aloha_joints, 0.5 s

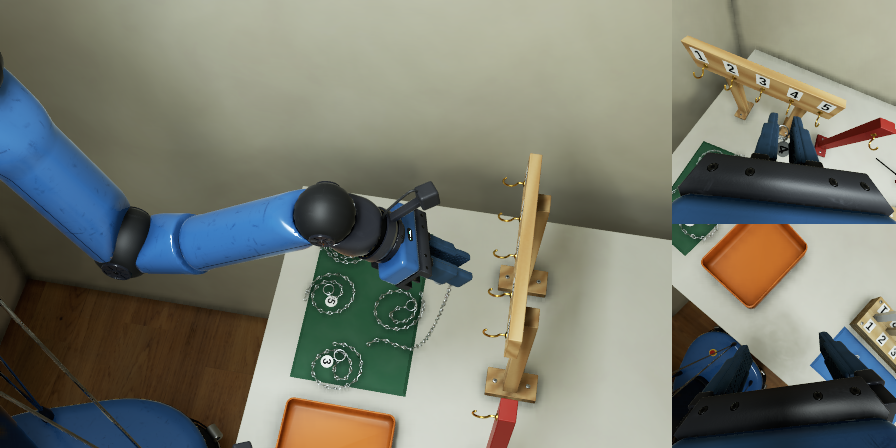R joints -28 0 102 4 -80 142, 464 4 100, 31 24 -92, 88 -44 18, 94. L joints 12 14 110 -9 -75 -168, 637 365 294, 71 30 -64, 41 -91 3, 19. Torso joints 769. Camera 758 -260 1422, -22 48 -85, 93 38 -3
[0.205, 0.245, 1.918, -0.151, -1.302, -2.941, 0.20, -0.487, 0.004, 1.788, 0.069, -1.399, 2.485, 1.00, 0.769]

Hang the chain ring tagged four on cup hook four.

[0.205, 0.271, 1.863, -0.152, -1.278, -2.938, 0.18, -0.486, 0.006, 1.786, 0.069, -1.398, 2.485, 1.00, 0.769]
